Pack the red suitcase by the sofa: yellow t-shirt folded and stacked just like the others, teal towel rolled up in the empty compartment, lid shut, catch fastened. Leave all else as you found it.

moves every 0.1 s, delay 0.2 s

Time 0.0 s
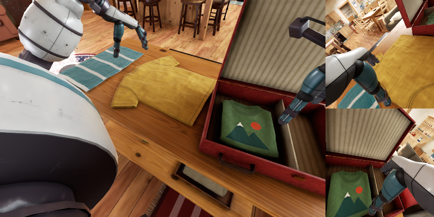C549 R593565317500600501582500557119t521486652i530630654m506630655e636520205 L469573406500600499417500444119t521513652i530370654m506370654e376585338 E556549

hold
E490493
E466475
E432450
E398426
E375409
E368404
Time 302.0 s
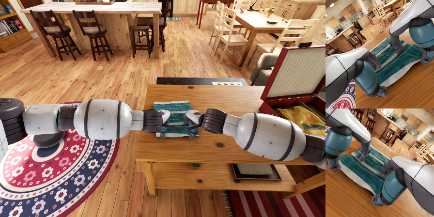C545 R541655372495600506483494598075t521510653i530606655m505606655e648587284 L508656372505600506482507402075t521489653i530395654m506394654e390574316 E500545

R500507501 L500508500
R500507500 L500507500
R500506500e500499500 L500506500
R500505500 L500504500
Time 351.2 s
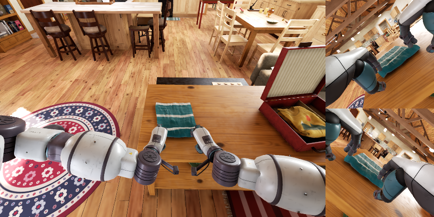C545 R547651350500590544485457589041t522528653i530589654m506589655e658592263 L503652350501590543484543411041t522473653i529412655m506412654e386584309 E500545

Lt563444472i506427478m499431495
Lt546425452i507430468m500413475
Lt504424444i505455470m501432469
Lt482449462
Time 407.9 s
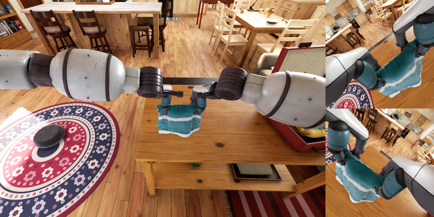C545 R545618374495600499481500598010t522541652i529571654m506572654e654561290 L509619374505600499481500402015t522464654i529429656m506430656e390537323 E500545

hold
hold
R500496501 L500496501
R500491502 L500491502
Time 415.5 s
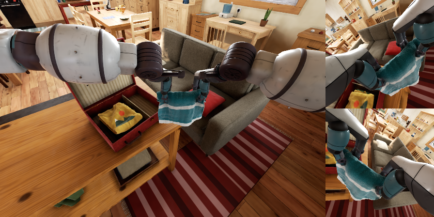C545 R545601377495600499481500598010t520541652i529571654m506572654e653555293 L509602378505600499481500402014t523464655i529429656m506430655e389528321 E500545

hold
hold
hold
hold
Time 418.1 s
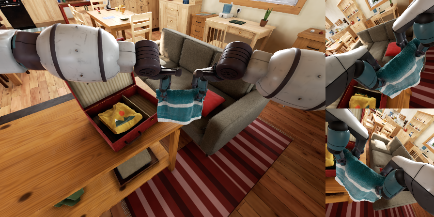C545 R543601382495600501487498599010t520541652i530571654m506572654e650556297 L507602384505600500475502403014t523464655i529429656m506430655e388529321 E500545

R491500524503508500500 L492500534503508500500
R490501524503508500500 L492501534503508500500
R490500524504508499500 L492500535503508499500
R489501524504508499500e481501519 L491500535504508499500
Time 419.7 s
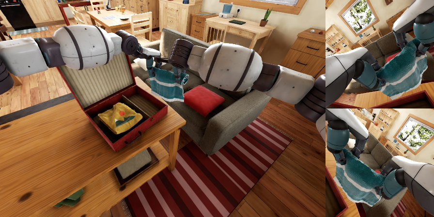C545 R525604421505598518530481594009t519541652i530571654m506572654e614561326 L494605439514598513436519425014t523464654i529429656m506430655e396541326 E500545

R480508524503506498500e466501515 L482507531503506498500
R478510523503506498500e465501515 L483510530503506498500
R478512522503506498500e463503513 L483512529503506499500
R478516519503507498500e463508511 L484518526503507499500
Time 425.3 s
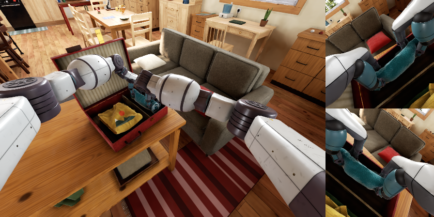C545 R487649413486599493554514583011t519538654i530569655m506570655e577587330 L461649439494599486419487443014t522464655i529430656m506431655e410566329 E500545

R501515500497500503500t502505499i500498500 L501512501497500503500
R502517501 L500514501497500503500m500501500
R503518503496500503500i500498500e502504499 L500516501
R503519503t501505499 L500518501497500503500
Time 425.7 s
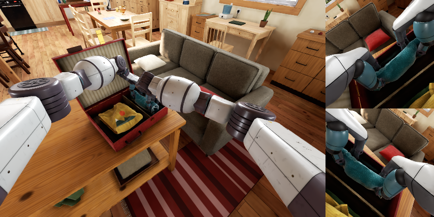C545 R487651415484598491553516583012t520537654i530570655m506568654e576589331 L461652441491598484420483443013t522464655i529430655m506432655e417568333 E500545

R503520503 Lt499493498
L499518501
L499518501495501503500
hold
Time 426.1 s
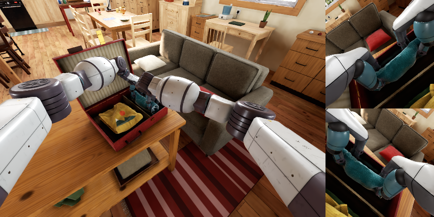C545 R487651415485599493553514584012t520537654i530570655m506568654e576589332 L462652441491599485420484442013t522464654i529430655m506433655e416568333 E500545

hold
R503517503 L500516501
R503515503 L500514501
R503513503495501504500 L500511501495501503500e511496504
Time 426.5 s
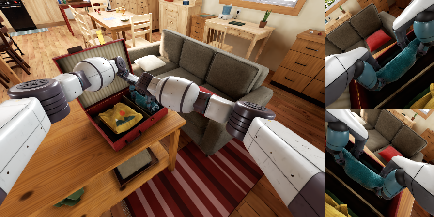C545 R487651415485599493553514584012t520537654i530570655m506568654e576588332 L461652441492599486420485442013t522465654i529430655m506433655e416569333 E500545

R503510503 L500508500
R502506502496500503500 L499505500496500502500
R502503502497500503500 L499501500497500501500
R502500501499500501500 L499499500499500500500m500501499
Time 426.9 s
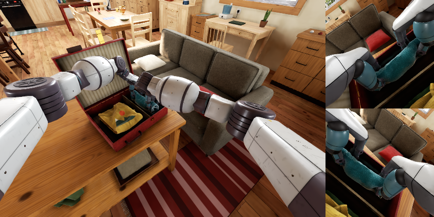C545 R487651414486599492553514583012t520537654i530570655m506568654e576588330 L461652440492599485419484443013t522465654i529430655m506432655e414567332 E500545

R501498500501500499500 L498497499501500499500
R499498498503500498500 L497497497503500497500
R497501497504500497500m500499500 L497500495504501496500
R497506496503500497500 L497506496503501496500
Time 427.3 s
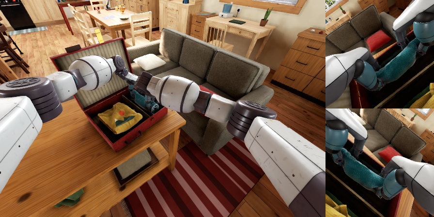C545 R487650413487599494553512584012t520537654i530570655m505569655e576588329 L461651438493599486419486443013t522464654i529430655m506432655e411566329 E500545

R497509497502500497500 L498509498502500497500
R499509499 L499510500502500498500
R500509500501500499500 L500510499501500498500
R500506500 L500507499
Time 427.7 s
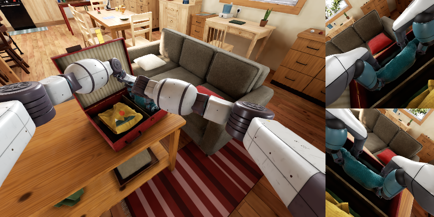C545 R486652412491600498554506584012t520537654i530570655m505570655e576588329 L460652438498600491419493442013t522464654i529430655m506431655e406568327 E500545

R500505499 L500504499
hold
hold
L500502500
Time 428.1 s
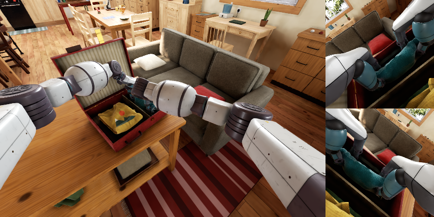C545 R486654412492600499554505584012t520537654i530570655m505569655e575589329 L460654438499600491418494442013t522464654i529430656m506431655e406570326 E500545

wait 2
L500501500501500500500
R500502500
R500503500
hold
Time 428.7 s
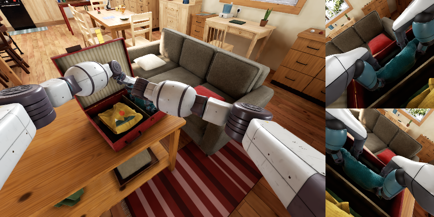C545 R486654412492600499554505584012t520537654i530570655m505569655e575589329 L460655438499600492418495442013t522464654i529430656m506431655e405570326 E500545

hold
hold
R500501500500500500500t501504499i500499499
Rt501499500i500505500m500506500 Lt499499499i501497500m500494500
Rt501488500i500518500m500514500 Lt499510500i501483501m500481501
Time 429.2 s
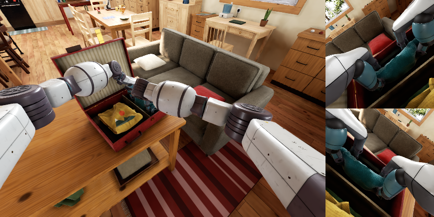C545 R486654412492600499554505584012t520537654i530570655m505569655e575590329 L460655438499600492418495442013t522464654i529430656m506431655e405570326 E500545

Rt501482500i500520500m500531502 Lt499517499i500479499m500476499
Rt501482499i500522499m500527500 Lt500518499i500479498m500479500
Rt500490499m501520498 Lt500511499i500485498m500485498
Rt500486500m501517497 L501502500i500492500m500485499
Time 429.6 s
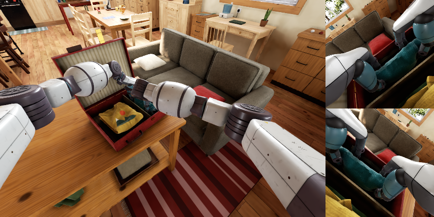C545 R486654412492600499554505584039t521528654i530588655m506586656e575590329 L460655438499600492419495442042t521475654i530413656m506413655e405570326 E500545

Rt500482501m500520498 Lt500509500m500484499
Rt500477501m500523499 Lt501512500m500483500
Rt501472501m499523500 Lt501515501m500484500
Rt501468501m499524500 Lt501518502m500484501
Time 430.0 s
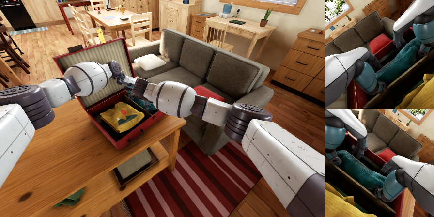C545 R486654412492600499554505584038t521535651i530598654m507589652e574590329 L460654438500600493419496442048t521472652i530402655m506406653e405570326 E500545

Rt502467500m498520500 Lt501521502m500484501
Rt502467500 Lt502523501m500484501
Rt502465499m498520500 Lt502524500
Rt503464499 Lt503526500m499484501
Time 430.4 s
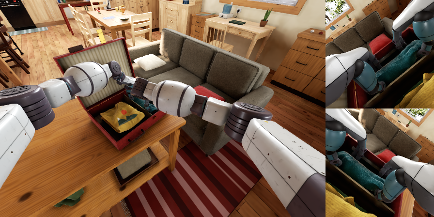C545 R486653413492600500554504584047t520530651i530598654m507596653e574589330 L460654438500600493419496442049t520472653i530402655m506404654e405571326 E500545

Rt502481501i500498500m499507501 Lt503528500
Rt501492501i500495500m499502501 Lt503530500m499484501
Rt502499501i500492500m499499501 Lt504532499m499483500
Rt502501500i500492499m499498500 Lt504533499
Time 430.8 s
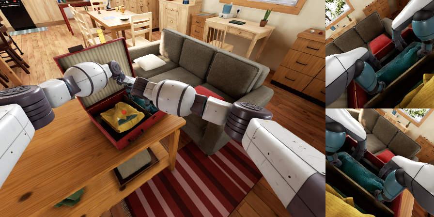C545 R486652413493600500554504584047t520529652i530597654m507596653e574589330 L460654438500600493419496442050t520473653i530402655m506404654e404571326 E500545

Rt502502500i500493499m500495500 Lt504534498m499481500
Rt501501500m500495500 Lt505536498m499480500
R499504500t500499501i500498501 L499505499t502518500i500502500m500492500
R499503499t500497501m500497501 L498505498t502506500i500505499m500497500
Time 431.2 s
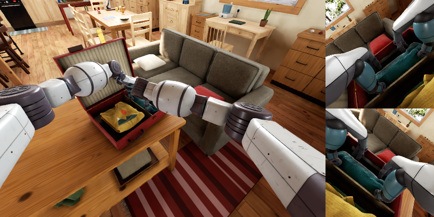C545 R486653413492600499554505584039t521531652i530588653m506593654e575589329 L460654438500600493419496442051t520474653i530402655m506406654e404570326 E500545

R498503499 Lt502499499i500508499m500500499
R498502499t500496501m500498501 L498504498t502496499i500507499
Rt500497501m500498500 L498503498t502498500i500502500
R498501498 L498501498t501501500i500504500m500508500
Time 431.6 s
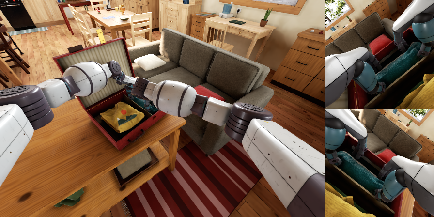C545 R486653412492600499554506584037t521530652i530587654m506589654e575590329 L460654438500600493418496442048t520474652i530406654m506405654e404570326 E500545

R497500498t501499500i500499500m500498500 L498499499t500503500i500503500
R497499498 L498498499t500506501i500501500m500506501
R497498498 L498497499i500500501m500502501
R498498498i500499500 Li500496501m500495501
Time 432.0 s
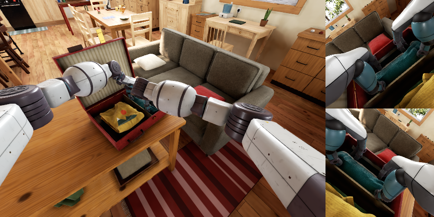C545 R486653412492600499554506584037t521529653i530587655m506587654e575590329 L460654437499600492418495443039t521471652i530412654m506411654e404570325 E500545

R499498499e500496502 L499498499t500508501i500493500m500491500
R500497499 L499497499t501512501i500491500m500489500
R500495500t500498501i500503500m500502500 L499495499t501513501
R500494499t500495500i500506500m500506500 L498494499t501513500
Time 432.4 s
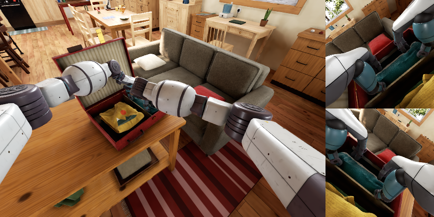C545 R485652411492600499554505584036t521530653i530585654m506586655e575588329 L460653437499600492418495442048t521475653i530407655m506407655e403569325 E500545

R500493500t500492500i500509500m500509500 L498493499t501512500
R500492500t500490500i500510500m500510500 L498492500t501511500
R500490500 L499490500t501510500e498491501
R500488499 L499487500
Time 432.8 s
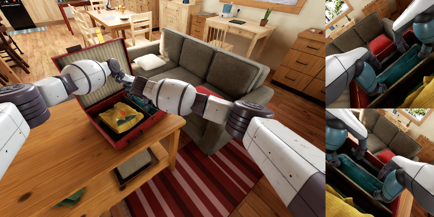C545 R485650411492600499554505584046t521525653i530591655m506591655e575588330 L459651437499600492418495442059t521481653i530402655m506402655e402568325 E500545

R500486499 L499485499
R500486499 L500486499t500501500
R500484500 L501482500t500494500
R500481501 L500480501t499493500
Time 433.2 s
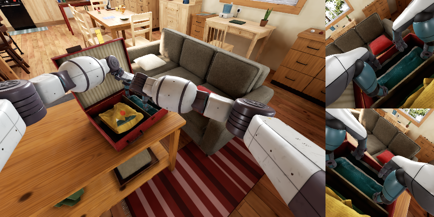C545 R485645411492600499554505584059t521518653i530598654m506598655e576586331 L459646437499600492418495442068t522490653i530402655m506402655e400565325 E500545

R500481501e501489505 L500480500
R500480500 L500481500
R500482500 L500482500t500498500
R500484500 L500484500
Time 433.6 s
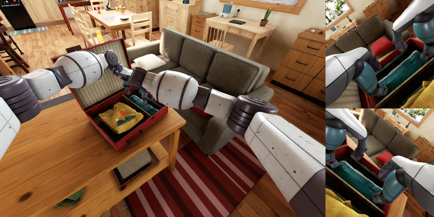C545 R485637411492600499554505584059t521518653i530598654m506598655e576582332 L459638437499600492418495442062t521484653i530402655m506402655e398561325 E500545

R500487501 L500487500
R500491500 L500491500e499492501
R500496500
hold
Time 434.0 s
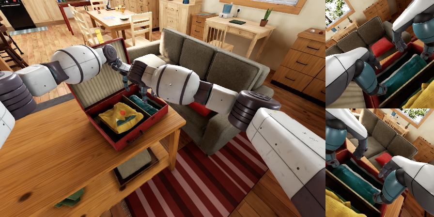C545 R485632411492600499554505584059t521518653i530598654m506598655e577580333 L459632437499600492418495442060t521482653i530402655m506402655e397559325 E500545

hold
L500500500
hold
hold
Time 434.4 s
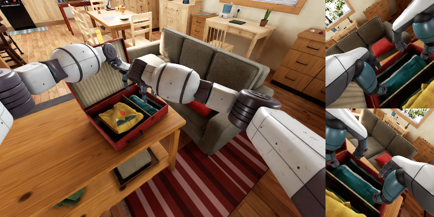C545 R485631411492600499554505584059t521518653i530598654m506598655e577579333 L459631437499600492418495442060t521482653i530402655m506402655e397557325 E500545

hold
R500499500
hold
R500499500
hold
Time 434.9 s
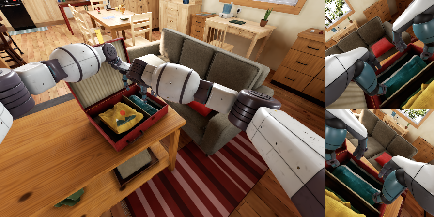C545 R485630411492600499554505584059t521518653i530598654m506598655e577579333 L459631437499600492418495442060t521482653i530402655m506402655e397557325 E500545

hold
R501500501501500500500t500498500i500502500m500502500 L501500500t500504500i500496500m500497500
R502500502502500500500t500494500i500506500m500506500 L502501501500500499500t500507500i500493500m500493500
R503501503503500500500t500491500i500509500m500509500 L504501502501500498500t500510500i500490500m500490500
R503501503503500500500t500489500i500511500m500511500 L504501502502500498500t500511500i500489500m500489500
R504501504504500500500t500489500i500511500m500511500 L505501503502500498500t500512500i500489500m500489500
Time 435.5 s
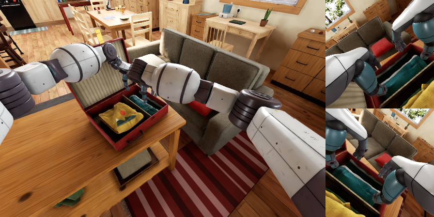C545 R486630412492600501554504584066t521515653i530602655m506602655e577580333 L460631437500600492418496442069t521487653i530397655m506397655e397558325 E500545

R504501505505500501500t500489500i500511500m500511500 L505501503502499498500t500512500i500489500m500489500
R504502505505499501500t500489500i500511500m500511500 L505502503502499497500t500512500i500489500m500489500
R504503505505499501500t500488500i500511500m500511500 L505503502502500497500t500511500i500489500m500489500
R504502504505500500500t501489499i500509500m500511500 L505504502502500497500t500510499i500490499m500489500
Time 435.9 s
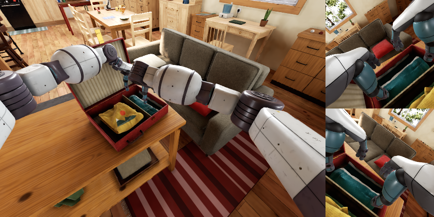C545 R487631414491599506554499584094t521501653i530616655m506616655e580580332 L462632438503600495419499442098t521501653i530383655m506383655e397559325 E500545

R503503504504500500500t501491499m500509500 L505504502502500498500t501507499m500492500
R503503504504500500500i500505499e505499499 L504504502502500498500i500497499
R503504504505500501500 L503504502503500498500
R503504503505500501500 L504505502503499497500
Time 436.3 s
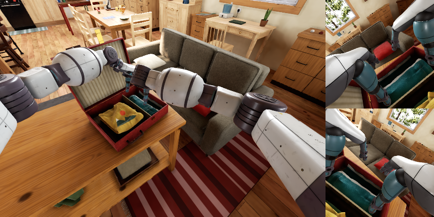C545 R488632416491599512553494585119t522487652i530627655m506628655e582581331 L464633439506600498419504442119t521513652i530372654m506371655e397562324 E500545

R501505502505499501500 L504504501502499497500
R501504503505499500500 L503505501502500497500
R501505502505500500500 L502505501502500498500
R502506502505500500500 L502507501502500498500
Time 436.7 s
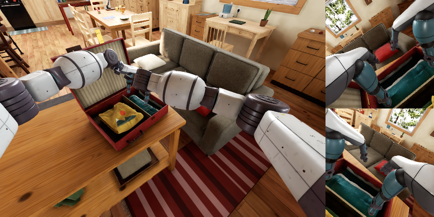C545 R489633418490598519553489584119t522486652i530629654m506630655e584582330 L466635440510599501419509441119t522514652i530372654m506370655e397564324 E500545

R501508502504500500500 L502507501502500498500
R501509502503499500500 L503509500502500497500
R500509502503500500500 L503509500
R501510502503500500500 L502510500501500498500
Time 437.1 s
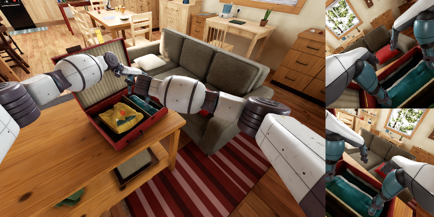C545 R490636419490596525553484584119t522486652i530629654m506630655e584584329 L467637441513599504420513442119t522514652i530372654m506370655e397568323 E500545

R500509502503500500500 L501510500501500498500
R501510501503500500500e501502499 L501510500501500498500
R500510501 L501509500
R500509501502500500500 L501508500501500499500
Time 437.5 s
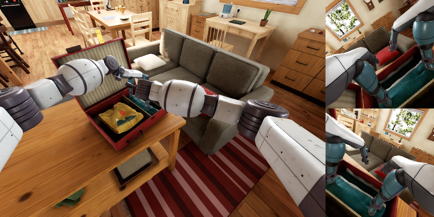C545 R490639420490595529552481583119t522486652i530629654m506630655e584586328 L467641441516599505420516442119t522514652i530372654m506370655e397571322 E500545

R500507501502499500500 L501508499501500499500
R500506500 L501506500501500499500
R500503500501500500500 L501503500e500500500
Le500498501
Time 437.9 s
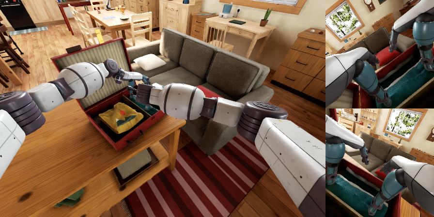C545 R490643420490594531552478583119t522486652i530629654m506630655e585588328 L468644441518598506420518442119t522514652i530372654m506370655e398574321 E500545

L500500500
hold
hold
hold
hold
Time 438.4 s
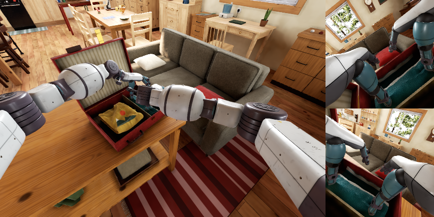C545 R490643420490594532552478583119t522486652i530629654m506630655e584588328 L468645441518598507420518442119t522514652i530372654m506370655e397573321 E500545

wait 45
Rt500506502i500497501m500498500 Lt499493502i500503501m500502500
R501500501499500500500t500510502i500493501m500494500 L500499501t499489502i500506501m500506500
R502500502498500499500t500512502i500490501m500491500 L501499503t499487501i500509500m500509500
R502499502498501499500t499511500i500491499m500490499 L501498504499500501500t500489500i500510500m500511500
R502499502498501499500m500489500 L501499504t500491499i500509499m500511500
R503499502497501499500i500495499m500489500 L501498504499499502500t500491500i500509500m500511500
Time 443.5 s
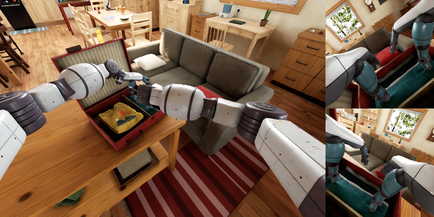C545 R491643421491595530552479583100t522499655i530617656m506621655e584587328 L468644442518598506420518442099t521500654i530382655m506379655e399573322 E500545

R503499503497501499500t500487498i500493500m500489500 L501499504t500490500i500510500m500511500
R502499503497501500500i500490500m500489500 L501498504499499501500t500489500i500510500m500511500
R502500503497501500500i500489500m500489500 L500500504499499501500t500490500i500511500m500511500
R503500502497501499500i500489500m500489500 L501500504499499502500t500491500i500511500m500511500
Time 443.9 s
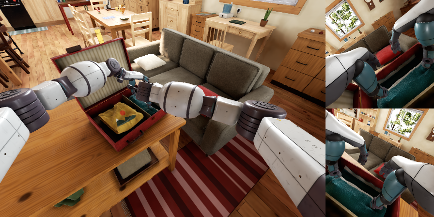C545 R492643421492596527553482583095t521492653i530609655m506607654e583587329 L469644443516599505421516441075t521489653i530394655m506393655e401572324 E500545

R503500502497501499500i500489500m500489500 L501499505t500491500i500511500m500511500
R503500502497501499500i500489500m500489500 L501499504499500501500t500491500i500511500m500511500
R503500502497501499500i500489500m500495500 L500500504499499501500t500491500i500505500m500506500
R502499502497501499500i500495500m500495500 L501500504499499502500t500498500i500505500m500506500
